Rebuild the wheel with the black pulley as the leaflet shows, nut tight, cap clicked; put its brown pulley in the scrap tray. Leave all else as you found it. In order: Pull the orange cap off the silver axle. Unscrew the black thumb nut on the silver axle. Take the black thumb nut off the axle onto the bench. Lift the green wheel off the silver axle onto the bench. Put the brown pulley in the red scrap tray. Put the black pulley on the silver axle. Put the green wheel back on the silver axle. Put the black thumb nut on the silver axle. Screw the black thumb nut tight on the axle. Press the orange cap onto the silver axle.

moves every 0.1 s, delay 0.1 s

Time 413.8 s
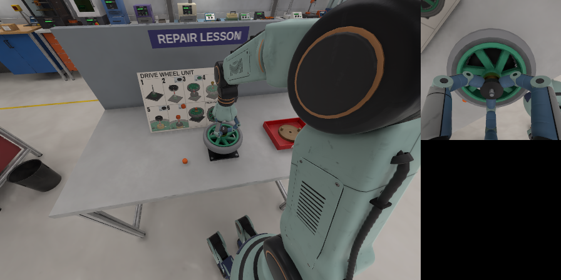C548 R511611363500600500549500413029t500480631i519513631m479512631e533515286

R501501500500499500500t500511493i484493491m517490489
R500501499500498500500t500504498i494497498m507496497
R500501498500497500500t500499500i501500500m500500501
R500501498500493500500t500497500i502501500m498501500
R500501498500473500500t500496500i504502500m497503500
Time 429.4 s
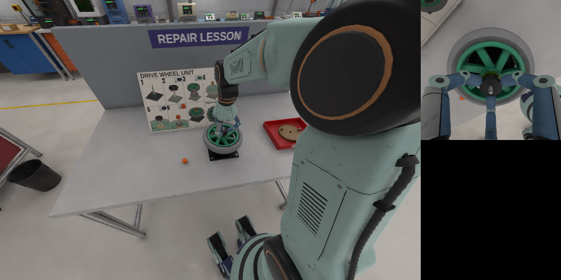C548 R511610362500600500555500416035t500475631i522514632m478513632e534514285

R500501500500444500500i504501501m496502501
R500500500500442500500
R500500499500441500500
R500500499499443500500
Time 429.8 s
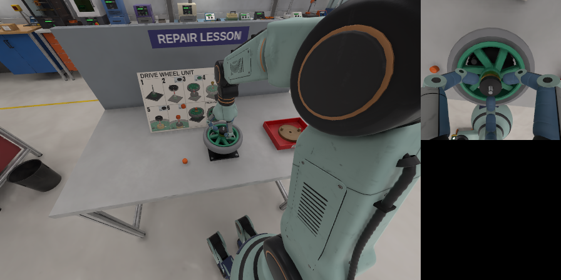C548 R511610362500600501600500492047t500469632i527516632m473516633e534514285

R500500500499443500500
R500500501500442500500
R500500500500442500500
R500500500500442500500
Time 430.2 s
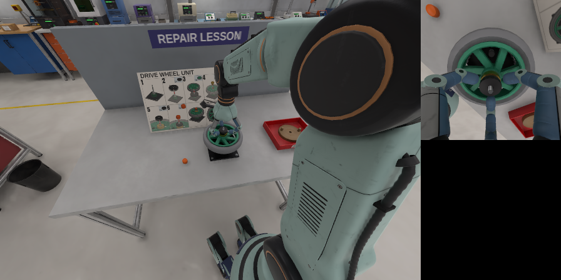C548 R511610362500600500570500571047t500469632i527515632m473516633e534514285

R500500500500442501500
R500500500499442501500
R500500500500441500500
R500500500500442500500
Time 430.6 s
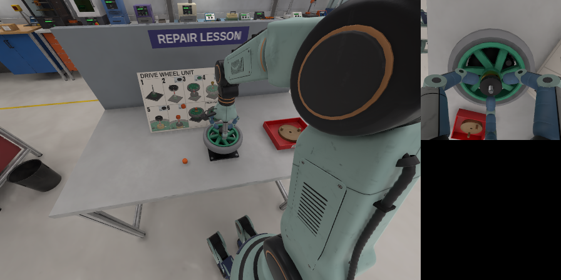C548 R511610362499600500500500600047t500469632i527515632m473516633e534514285

R500500500500442500500
R501500500500442500500
R500500500500442500500
R500500500500442500500
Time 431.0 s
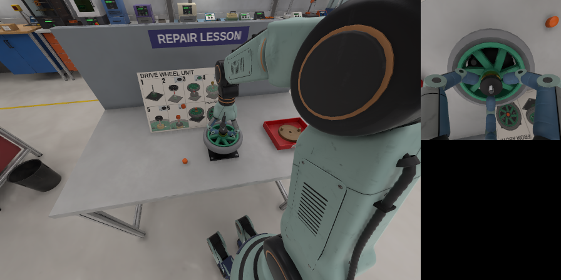C548 R511610362500600500416500555047t500469632i527515632m473516633e534514285

R500500500500442500500
R500500500500441500500
R500500500500441500500
R500500500500443500500
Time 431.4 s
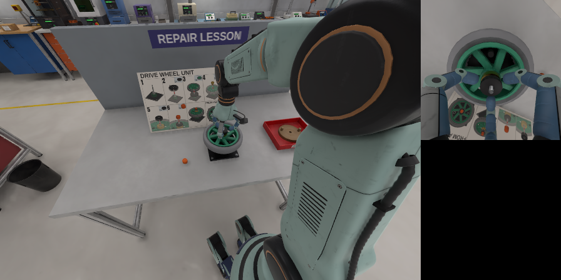C548 R511610362500600500405500469047t500469632i527515632m473516633e534515285

R500500500500442500500
R500500500500442500500
R500500500500442500500
R500500500500447500500
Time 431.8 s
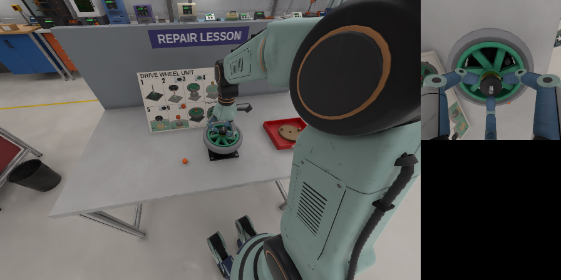C548 R511610362500600500463500407047t500469632i527515632m473516633e534515285

R500500500500466500500
R500500500500488500500
hold
hold
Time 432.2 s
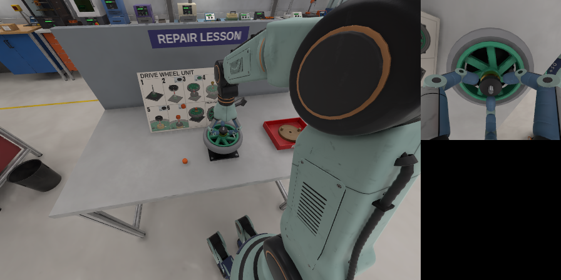C548 R511610362500600500504500400047t500469632i527515632m473516633e533515285

hold
hold
R500501500
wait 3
Rt500511500i490494500m510494500
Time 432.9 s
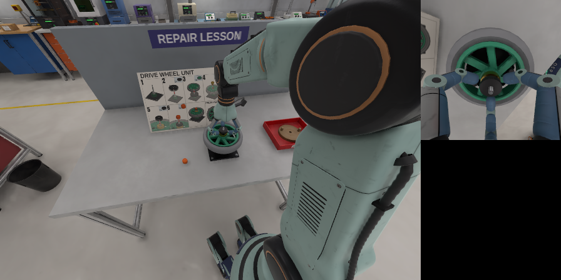C548 R511611362500600500504500400047t500469632i527515632m473516633e533515285

hold
Rt500510500i490495500m510495500
Rt500503497i496498496m504498496
Rt500509493i488494490m513493489
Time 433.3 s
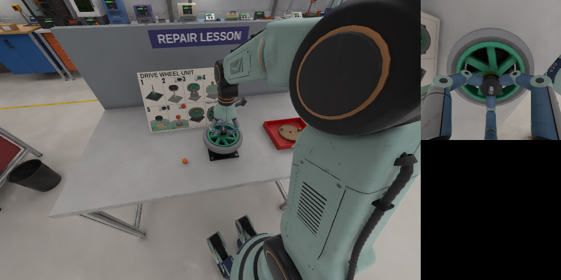C548 R511610362500600500504500400032t500476634i521512634m479512634e533515285

Rt500514490i481489484m520488483
R500500500500513500500t500514491
R500499499500537500500t500513492i482490487m519489486
R500498500501553500500
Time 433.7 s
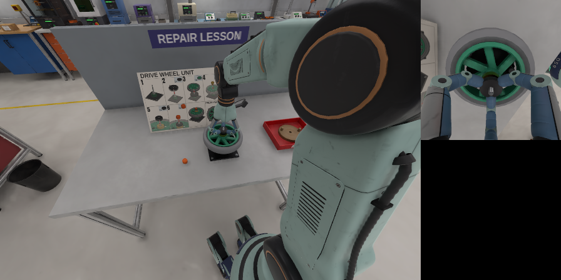C548 R511611362500600500496500400029t500477631i520510631m480512631e533515285

R500499500501558500500i482492488m518488487
R500499500500558500500
R500499500500559500500
R499499500500559500500
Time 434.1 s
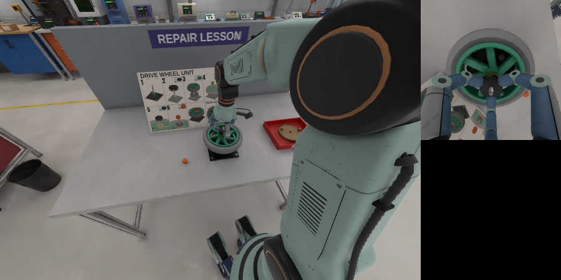C548 R511611362500600500416500446029t500478631i520510631m480512631e534515285

R499499500500558500500
R500499500500558500500
R500499501500559500500
R500499501500559500500
